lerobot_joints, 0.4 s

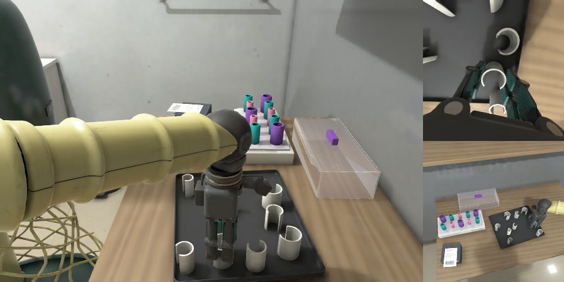R joints 135 71 35 121 96 74 -119, 590 -427 53, 0 0 -100, -33 -94 0, 42. Torso joints 554. Base. Camera 488 -894 526, 15 87 -47, 99 -17 0
{"j1.pos": 135.5, "j2.pos": 71.5, "j3.pos": 35.1, "j4.pos": 120.6, "j5.pos": 96.2, "j6.pos": 74.0, "j7.pos": -118.8, "grip.pos": 38, "t1.pos": 554.1, "forward.pos": 0.0, "left.pos": 0.0, "turn_left.pos": 0.0}

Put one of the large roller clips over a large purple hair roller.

{"j1.pos": 137.9, "j2.pos": 71.7, "j3.pos": 35.9, "j4.pos": 120.7, "j5.pos": 98.1, "j6.pos": 76.6, "j7.pos": -119.2, "grip.pos": 28, "t1.pos": 554.2, "forward.pos": 0.1, "left.pos": 0.0, "turn_left.pos": 0.0}
